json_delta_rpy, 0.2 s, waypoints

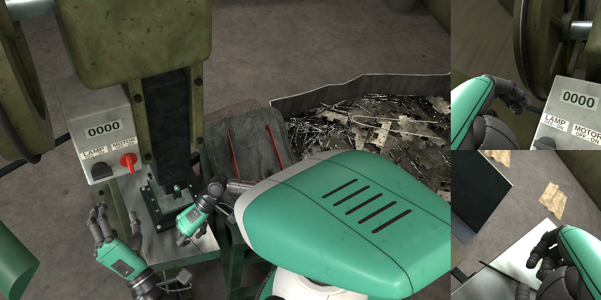R 447 -137 4, 0 0 -100, 31 95 0, 10, tips 18 29 106, 18 65 107, 7 43 74, -10 40 66, -22 39 60. L 468 71 423, 73 -69 -1, -51 -53 -68, 58, tips 14 -10 124, 24 -83 125, 6 -83 125, -10 -40 66, -22 -39 60. Camera 31 336 1199, 35 -54 -77, -81 -58 3

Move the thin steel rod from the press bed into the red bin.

{"right": {"position": {"x": -0.1, "y": 0.3, "z": -6.1}, "rotation": {"roll": 0.1, "pitch": -0.5, "yaw": -0.5}, "thumb": {"thumb_x": 0.0, "thumb_y": -0.6, "thumb_z": -0.2}, "index": {"index_x": 0.0, "index_y": -0.5, "index_z": 0.4}, "middle": {"middle_x": 0.0, "middle_y": 0.0, "middle_z": 0.1}, "ring": {"ring_x": -0.1, "ring_y": 0.0, "ring_z": 0.1}, "little": {"little_x": 0.0, "little_y": 0.0, "little_z": 0.4}}, "left": {"position": {"x": -0.5, "y": 0.0, "z": 0.3}, "grip": 0.61, "thumb": {"thumb_x": 0.0, "thumb_y": 0.1, "thumb_z": 0.0}, "index": {"index_x": 0.0, "index_y": 0.6, "index_z": 0.0}, "middle": {"middle_x": 0.0, "middle_y": 0.9, "middle_z": 0.0}, "ring": {"ring_x": 0.0, "ring_y": -0.1, "ring_z": -0.5}, "little": {"little_x": 0.2, "little_y": -0.2, "little_z": -0.2}}}
